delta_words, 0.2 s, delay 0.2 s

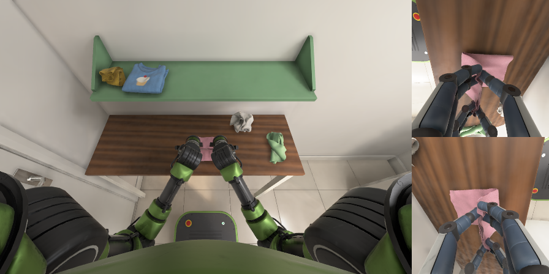R 55 721 365, -6 96 28, -5 28 -96, 0, tips 0 -5 146, 12 3 148, -12 6 148. L -47 721 364, 7 96 28, -5 -28 96, 0, tips 0 4 147, 12 -5 147, -12 -7 148. Base. Camera 1614, 0 85 52, 100 0 0

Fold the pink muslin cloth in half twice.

R right 1 down 12 away 51 tipnear 14 ccw 1t500527485i500479488m500480490 L right 1 down 12 away 51 tipnear 14 cw 1t500474484i500519490m500522489 B500500500
